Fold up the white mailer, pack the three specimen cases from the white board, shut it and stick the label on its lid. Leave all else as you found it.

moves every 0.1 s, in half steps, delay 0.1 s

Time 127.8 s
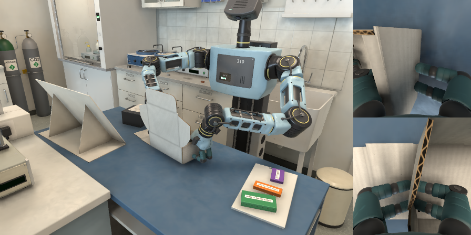C522 R484633505509599507565500424000t519493607i519506607m481509605r481495604e471558575 L519628466473591531559541430010t519512607i519486607m481486607r481511605e609588457

R501500504501502499500 L501524501m500502498r500501501
L501528501
L501532501t500499499r500499499
R501502501501500499500 L503534500t500500499i500499500m500500501r500501500
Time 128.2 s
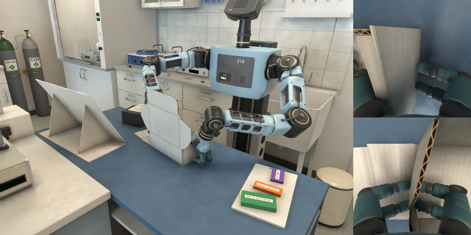C522 R484633506509599508565500424000t519493608i519507607m481509606r481495604e471558575 L519631466473591531559541430012t519514608i519486607m481486607r481513606e610588458

R500502500 Lr500501501
hold
Lt500500501
Ri500491493 Li500501500
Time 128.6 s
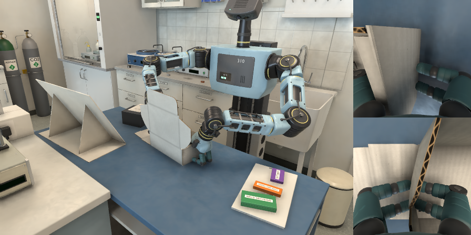C522 R484633506509599508565500424000t519493608i519507607m481509606r481495604e471558574 L519631466473591530559541430013t519514607i519485607m481486607r481513606e609588458

hold
L503526500
L504514499504502499500
L504500496
L504490496504504502500
L503482497500502500500t500501500i500499500m500499500r500501500
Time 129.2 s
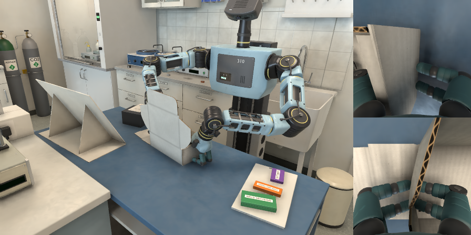C522 R484633506509599508565500424000t519493608i519506607m481509606r481495604e471558574 L519631466474592531559540430013t519514608i519485607m481486607r481514607e609588458

L504484499488502490500t500503500i500497500m500497500r500503500
L504492499471500475500
L504500502456500464500
L503504500452500460500t500496501i500499501m500499501r500497502e432464503
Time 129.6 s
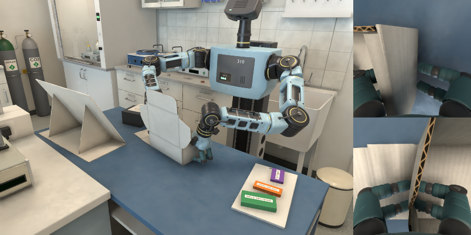C522 R484633505509599509565500424000t519493608i519506607m481509606r481495604e471558575 L520630465481595523560530426018t519516608i519482608m481482608r481516607e607587457

L501502499462500470500t500496501i500499501r500497502
Lt500496501r500497502
L503500500t500496501i500499501r500496501
Lt500495500r500495500
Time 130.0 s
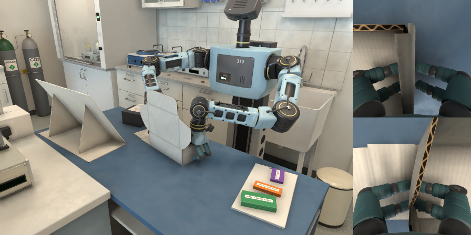C522 R484633506509599508565500424000t519493608i519506607m481509606r481495604e471558575 L520630464496600504563505423015t519512609i519481608m481481609r481513609e599582458

Lt500495500r500495500
Lt500501500r500495500
Lt500502500r500495500
Lt500495496i500508496m500508495r500494495
